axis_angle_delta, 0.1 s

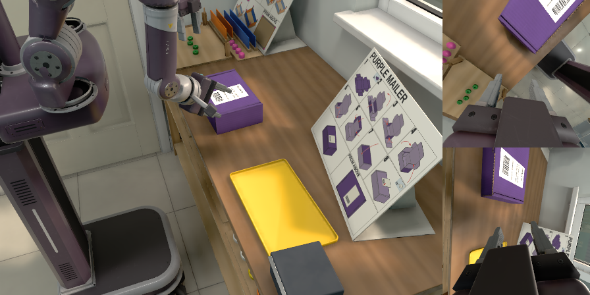R 422 -160 178, 68 35 -64, 57 29 77, 60. L 445 238 202, 0 -8 -100, -85 -52 4, 60. Base. Camera 180 -1038 793, 20 74 -65, 95 -31 -7

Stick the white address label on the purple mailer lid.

right position: 0.0 0.0 0.0
left position: 0.1 0.1 0.1; rotation: 0.94 0.33 0.00 0.4
base: 0.0 0.0 0.0
